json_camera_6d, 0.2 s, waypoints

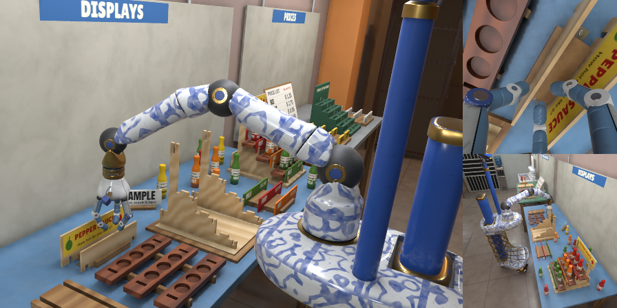R -340 201 1256, -8 95 32, -88 -22 42, 31, tips 0 -24 146, 20 12 146, -20 12 146. Base. Camera 715, 9 -94 -32
{"arm": {"position": [-0.340, 0.201, 1.256], "rotation": [-0.467, 0.242, -0.850, -0.880, -0.218, 0.421], "gripper": 0.031, "thumb": [0.000, -0.024, 0.146], "index": [0.020, 0.012, 0.146], "middle": [-0.020, 0.012, 0.146]}, "base": [0.000, 0.000, 0.000]}

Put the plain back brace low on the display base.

{"arm": {"position": [-0.341, 0.231, 1.268], "rotation": [-0.469, 0.238, -0.851, -0.879, -0.223, 0.422], "gripper": 0.030, "thumb": [0.000, -0.023, 0.146], "index": [0.020, 0.012, 0.146], "middle": [-0.018, 0.011, 0.145]}, "base": [0.000, 0.000, 0.000]}
